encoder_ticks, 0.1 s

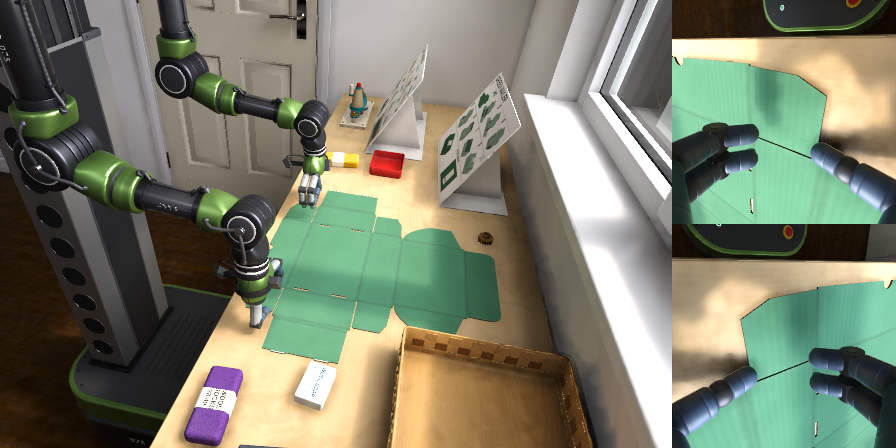R joints 1 -8 92 -11 -81 -90, 416 -178 15, 4 49 -87, -3 87 49, 41, tips 0 -30 129, 12 28 131, -12 28 131. L joints -2 -8 92 -11 -82 -87, 414 165 15, 5 -48 -87, 3 88 -48, 41, tips 0 30 129, 12 -28 130, -12 -28 130. Torso joints 680. Base. Camera 650 -796 698, -14 79 -60, 98 21 5
2057,1961,3095,1923,1123,1029,41,0,-30,129,12,28,131,-12,28,131,2028,1957,3098,1920,1119,1062,41,0,30,129,12,-28,130,-12,-28,130,680,0,0,2048

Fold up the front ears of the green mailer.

2056,1957,3109,1934,1112,1026,46,0,-35,132,12,28,131,-12,28,131,2026,1953,3112,1929,1108,1061,46,0,35,133,12,-29,130,-12,-29,130,679,0,0,2048
